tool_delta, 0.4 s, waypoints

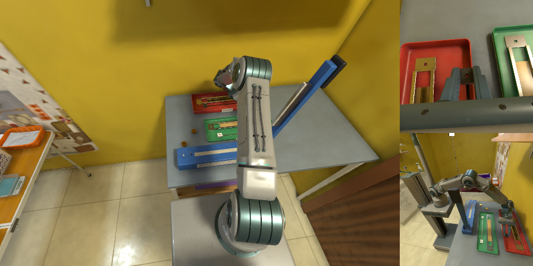R 265 687 732, 70 71 9, 13 -1 -99, 19. Base. Head -8 54. Camera 760, 0 81 59, 100 0 0

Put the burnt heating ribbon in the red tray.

R481463535501500500492 B500500500
